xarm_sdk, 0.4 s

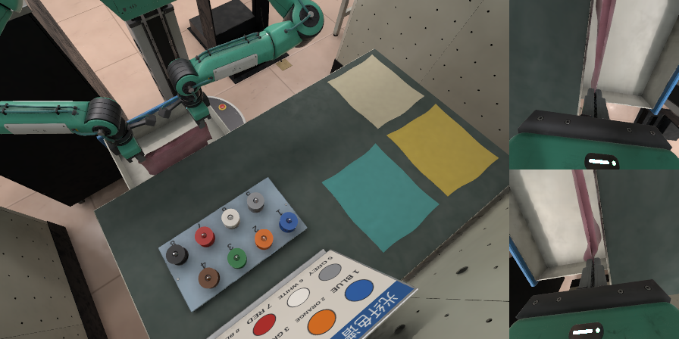R 392 -285 881, 1 1 -100, 100 1 1, 3. L 390 -67 883, 0 0 -100, -100 -1 0, 2. Base. Camera 919 -190 1610, -36 22 -91, 56 83 -2
right.set_servo_cartesian([391.9, -284.5, 881.5, 179.5, -0.5, 90.4])
right.set_gripper_position(24)
left.set_servo_cartesian([389.6, -67.3, 882.5, -179.9, 0.2, -89.7])
left.set_gripper_position(19)
base.move(0.0, 0.0, 0.0)

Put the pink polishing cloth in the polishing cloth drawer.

right.set_servo_cartesian([394.6, -285.3, 839.1, 179.4, -0.4, 90.4])
right.set_gripper_position(27)
left.set_servo_cartesian([391.8, -67.9, 839.4, -179.8, 0.1, -89.7])
left.set_gripper_position(24)
